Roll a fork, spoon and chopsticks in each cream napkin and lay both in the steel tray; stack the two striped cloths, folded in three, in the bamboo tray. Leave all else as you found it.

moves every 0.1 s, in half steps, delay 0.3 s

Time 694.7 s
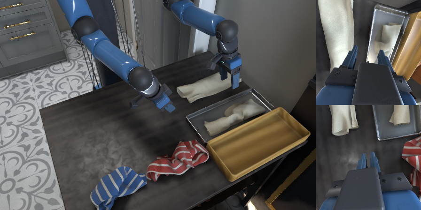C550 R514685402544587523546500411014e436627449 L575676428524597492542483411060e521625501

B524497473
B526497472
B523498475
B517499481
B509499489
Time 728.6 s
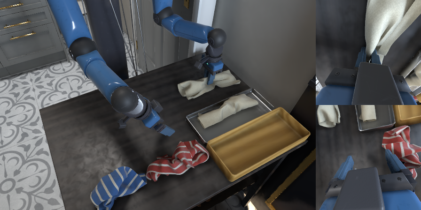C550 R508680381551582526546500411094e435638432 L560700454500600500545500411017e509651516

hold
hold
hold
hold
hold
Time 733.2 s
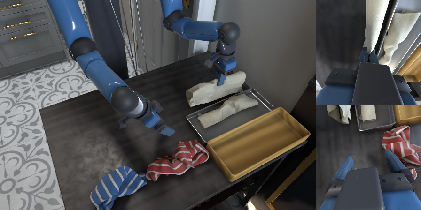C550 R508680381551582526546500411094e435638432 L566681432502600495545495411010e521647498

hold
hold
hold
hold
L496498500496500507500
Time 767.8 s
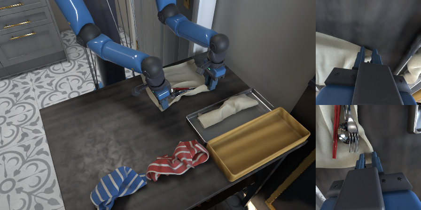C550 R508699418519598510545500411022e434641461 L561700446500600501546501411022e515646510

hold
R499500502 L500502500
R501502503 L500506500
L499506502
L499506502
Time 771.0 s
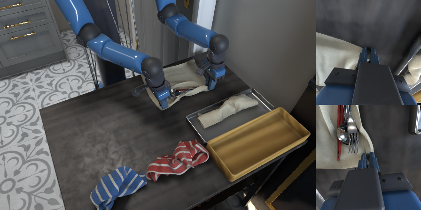C550 R508700418519598510545500411011e434641461 L561700446500600501546500411012e515646510

L499506502
hold
L500508500
hold
R503504499502500501497 L500506500500500500497
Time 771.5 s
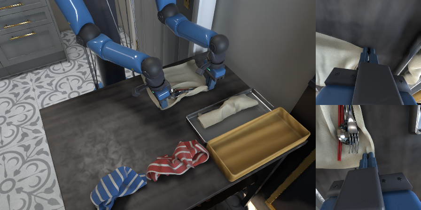C550 R508700418520598509545500411006e434641461 L561700446500600500546500411008e515646510

hold
L500508500
R500504500500500500505
L499508502500500500506
L499508502502500501508
R500506500500500500497 L500506500502500501506
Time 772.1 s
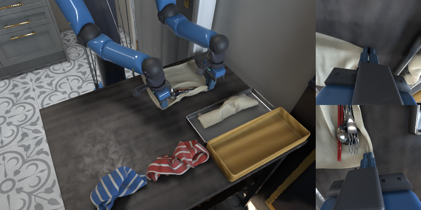C550 R509700418519598510545500411002e434641461 L561700446500600500546500411008e515646510

L500508500
R500504500 L499508502500500500506
hold
R500504500500500500506
R500506500500500500506
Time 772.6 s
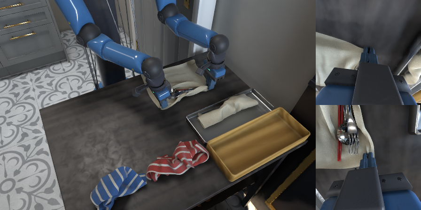C550 R508700418519598510545500411004e434641461 L561700446500600501546501411006e515646510

hold
hold
R500504500 L500506500
hold
hold
hold
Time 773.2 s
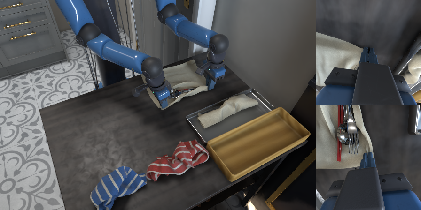C550 R508700418520598509545499411002e434641461 L561700446500600500546500411006e515646510

hold
R497494501499502502500 L498496504498500499500
R496484503496502500500 L497488505495500497500
R496476503495500497500 L499480506493500496500
R495474506495500497500 L498476508495502497500
R494474508494502499500 L495476509495502497500
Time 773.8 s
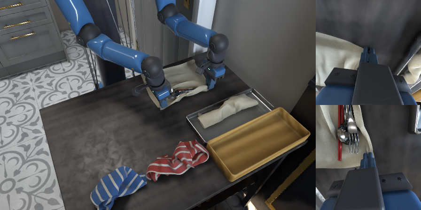C550 R508699418519598509545500411002e433642461 L561700446500600500546500411006e514646511

R494476508494502499500 L495480511495500497506
R494480508495502497500 L496482512495500497500
R495484509495500497500 L497484510495500497500
R496488507496500498500 L496490507
R498494504 L498494504498500499500
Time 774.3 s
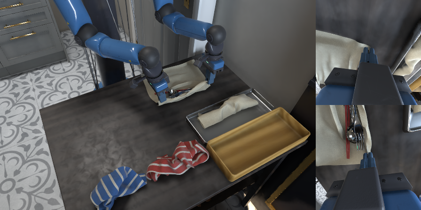C550 R507692420521598503543493410002e430644465 L560694448504600493545492411006e511648515

R499498502
R500498500
hold
hold
hold
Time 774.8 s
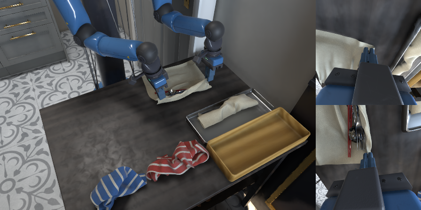C550 R506690421522597501543491410002e429645467 L559692449505599491545490411005e510649518

hold
R495496509 L495496509502500501500
R488494519502500501500 L489492517504500502500
R486492524504498500500 L486492522504498502500
R487494525504498500500 L488492523505498503500
R487498525505498503500 L489496521507500504500
R488500523507498504500 L490500520507500504500
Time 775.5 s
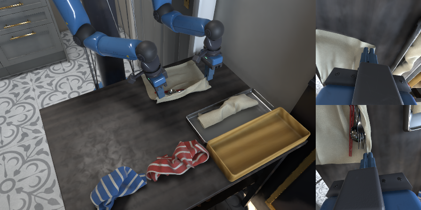C550 R505689423522598501543491410002e427645468 L558691451504600492545491411005e509649519

R488502523507498504500 L490502520507500504500
R489504521507498504500 L491504518507500504500
R492502516 L494502512
R495500509502500501500 L496500507502500501500
L498500504
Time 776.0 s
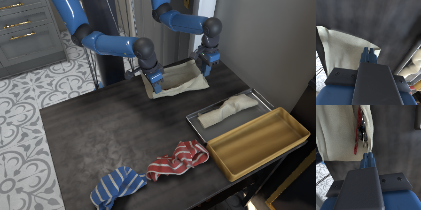C550 R502689430520598507545497411002e425646470 L555690457501600498546498411005e508649521

hold
hold
hold
R496504507502500501500 L496504507502500501500
R495508515504498502500 L493508514504500502500
R494510517505498503500 L491510518505500503500
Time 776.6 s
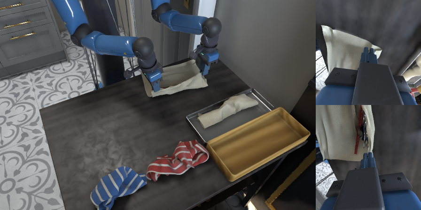C550 R500689432519598509545500411002e424647470 L554691459500600500546500411005e507649521

R494512517505500503500 L492510516505500503500
R494516517505500503500 L492514516
R492518516 L493516514504502502500
R493518514504498502500 L492516512504502502500
R494516512504498502500 L493516510504500502500
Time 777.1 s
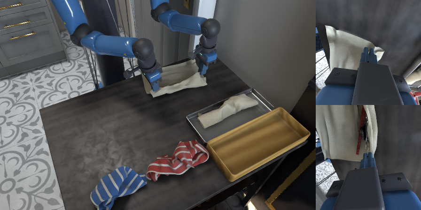C550 R499691435517598512546503411002e423647471 L553693462498600503546504411005e506650523

R497512510 L496512507
L498506504502500501500
R499502502
hold
hold
